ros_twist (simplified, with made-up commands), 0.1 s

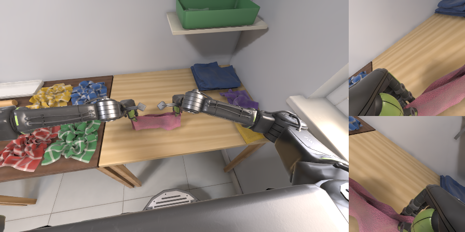R 496 -73 903, 4 10 -99, 100 5 4, 2, tips 15 34 125, 20 51 126, 4 51 125, -13 47 122, -27 49 109. L 498 123 900, 2 -10 -100, -100 6 -3, 4, tips 17 -30 125, 22 -50 126, 2 -49 126, -12 -47 122, -28 -49 109. Base. Head -8 54. Camera 97 -10 1431, 58 -8 -81, -14 -99 0

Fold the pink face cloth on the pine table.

right_twist: {linear: {x: -0.045, y: -0.013, z: 0.002}, angular: {x: 0.10, y: 0.07, z: 0.01}}
right_gripper: {position: 0.000}
right_thumb: {thumb_x: 0.000, thumb_y: 0.000, thumb_z: 0.000}
right_index: {index_x: 0.000, index_y: 0.000, index_z: 0.000}
right_middle: {middle_x: 0.000, middle_y: 0.000, middle_z: 0.000}
right_ring: {ring_x: 0.000, ring_y: 0.000, ring_z: 0.000}
right_little: {little_x: 0.000, little_y: 0.000, little_z: 0.000}
left_twist: {linear: {x: -0.054, y: -0.007, z: 0.002}, angular: {x: -0.15, y: 0.02, z: -0.01}}
left_gripper: {position: 0.000}
left_thumb: {thumb_x: 0.000, thumb_y: 0.000, thumb_z: 0.000}
left_index: {index_x: 0.000, index_y: 0.000, index_z: 0.000}
left_middle: {middle_x: 0.000, middle_y: 0.000, middle_z: 0.000}
left_ring: {ring_x: 0.000, ring_y: 0.000, ring_z: 0.000}
left_little: {little_x: 0.000, little_y: 0.000, little_z: 0.000}
cmd_vel: {linear: {x: 0.000, y: 0.000}, angular: {z: 0.00}}
head: {pan: 0.00, tilt: 0.00}
